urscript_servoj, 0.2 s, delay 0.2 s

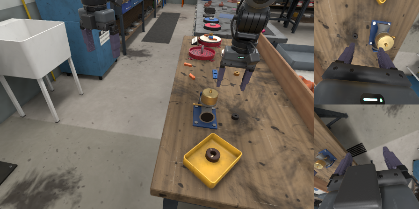R joints 21 -10 -40 84 21 -108 21, 461 48 249, 0 0 -100, 0 -100 0, 94. L joints 81 -6 128 102 54 -16 7, 320 459 156, 0 0 -100, 19 -98 0, 68. Torso joints 698. Base. Camera 898 453 483, -70 -33 -63, -43 90 1
servoj([0.3747, -0.1794, -0.7023, 1.4616, 0.3703, -1.8803, 0.3600]) # right
rq_move(0) # right
servoj([1.4164, -0.1078, 2.2271, 1.7825, 0.9374, -0.2855, 0.1240]) # left
rq_move(70) # left
set_torso([0.698])
set_base([0.000, 0.000, 0.0000])

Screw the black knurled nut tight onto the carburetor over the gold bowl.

servoj([0.3753, -0.1800, -0.7026, 1.4595, 0.3704, -1.8790, 0.3602]) # right
servoj([1.3877, 0.0054, 2.2633, 1.7122, 0.9059, -0.2764, 0.8185]) # left
set_base([0.000, 0.000, -0.0002])
